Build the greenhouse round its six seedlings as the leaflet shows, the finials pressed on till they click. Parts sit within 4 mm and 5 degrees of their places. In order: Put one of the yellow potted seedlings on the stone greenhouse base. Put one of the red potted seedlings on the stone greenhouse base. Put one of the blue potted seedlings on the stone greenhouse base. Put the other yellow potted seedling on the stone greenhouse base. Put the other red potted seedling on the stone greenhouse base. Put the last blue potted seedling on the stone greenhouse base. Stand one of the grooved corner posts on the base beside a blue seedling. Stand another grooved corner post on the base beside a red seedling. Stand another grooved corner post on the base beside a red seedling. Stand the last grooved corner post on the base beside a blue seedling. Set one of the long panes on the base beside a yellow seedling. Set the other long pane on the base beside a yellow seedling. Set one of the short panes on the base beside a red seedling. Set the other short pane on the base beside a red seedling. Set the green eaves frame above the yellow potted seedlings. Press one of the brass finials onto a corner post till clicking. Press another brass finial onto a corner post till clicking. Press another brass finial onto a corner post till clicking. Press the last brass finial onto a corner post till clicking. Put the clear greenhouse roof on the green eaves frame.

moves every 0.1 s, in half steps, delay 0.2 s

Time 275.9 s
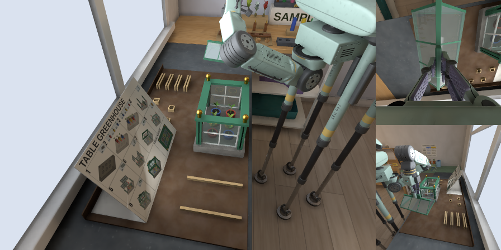C544 R546617519500600500463500407011e540591437

R486472415498540499500e544486426
R488480416497538501500e555480423
R488484416497538501500e560482426
R489486419500538500500e563486429
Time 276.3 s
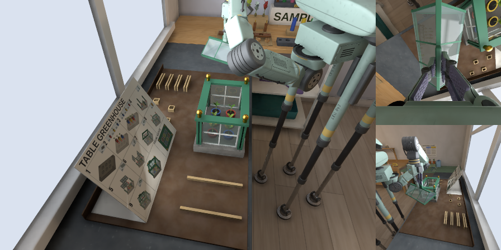C544 R543609501500600500438500422011e545592424

R488484416500540500500e568486432
R488484416499540502500e572484439
R488486416497538501500e575484445
R488486416498538499500e576484452
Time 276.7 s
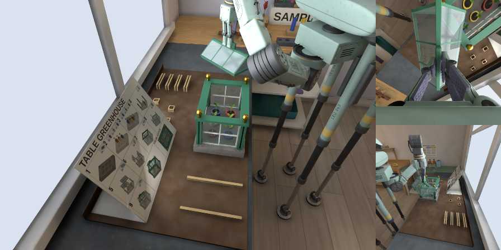C544 R541606484500600501419500442011e558589409

R486484415498540499500e577484458
R488484416500540500500e574484465
R490486417499538502500e573484469
R489490419499538502500e568486475
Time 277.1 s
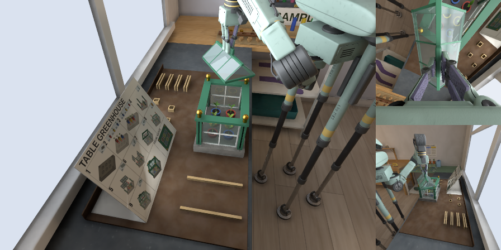C544 R538603466500600500406500467011e574586398

R487492418497540501500e565490481
R487498418498540499500e557496483
R488504421498536499500e548502483
R490516431499532502500e535512481
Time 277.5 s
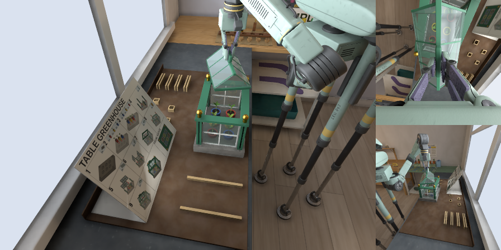C544 R536601451500600500400500492011e589584392

R493524446499526502500e523522478
R494528465500518500500e512524482
R498524483
R500514496
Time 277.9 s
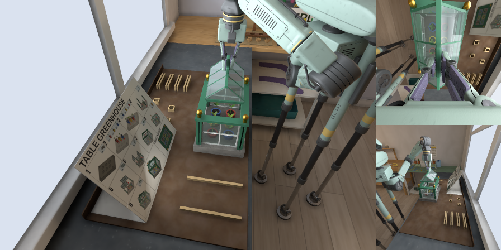C544 R533605435500600500401500517011e596586388

hold
hold
R500508500501500503500
R502520501503500504500
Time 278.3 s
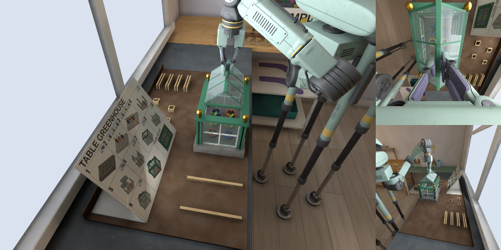C544 R533608434500600500402500518011e597589386

R502530501504500505500
R502534501504502505500
R502530501e511520488
R502526501502500501500e511512492
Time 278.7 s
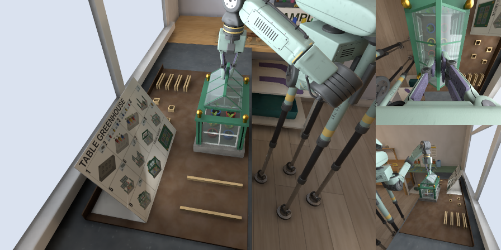C544 R533612434497600502402497518011e598592384

R501516498
R503508495
R504502493
R504500493
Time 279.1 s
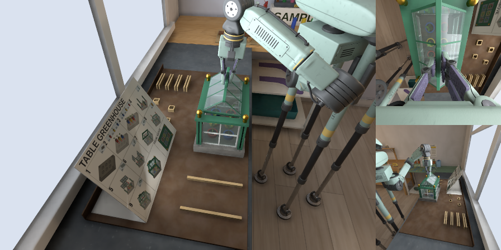C544 R534617434496600503402496519011e600595382

R500502496498500499500
R498504499496500498500
R496504503496500495500
R498504504496500495500
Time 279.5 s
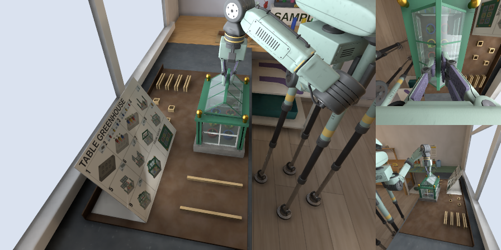C544 R534618433497600503402496519011e601596382

R498504504
R498506504496500498500
R496506503
R498506504
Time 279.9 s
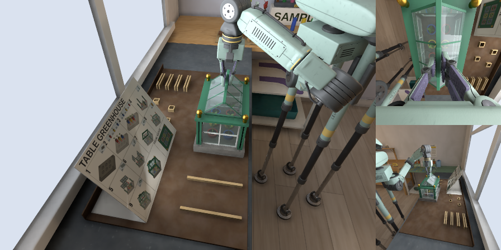C544 R533619434499600500402499519011e599595383

R499504502
hold
hold
R499502502500500500540
R500502500500500500540
